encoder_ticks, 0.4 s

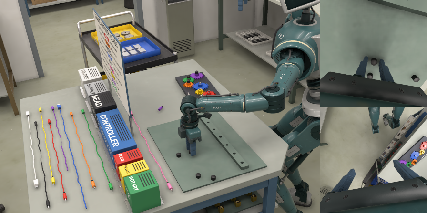R joints 156 43 -120 98 -42 104 -131, 355 -218 351, 0 0 -100, 0 100 0, 110. L joints 78 88 -82 76 91 -86 28, 369 622 23, 0 0 -100, -65 76 0, 32. Torso joints 332. Base. Camera -63 1774 986, 37 -77 -52, -92 -38 -8
3827,2532,687,3166,1565,3230,556,110,2936,3049,1111,2908,3079,1075,2368,32,332,0,0,2048

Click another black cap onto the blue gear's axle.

3827,2532,687,3166,1565,3230,556,110,2936,3049,1111,2908,3079,1075,2368,0,332,0,0,2048
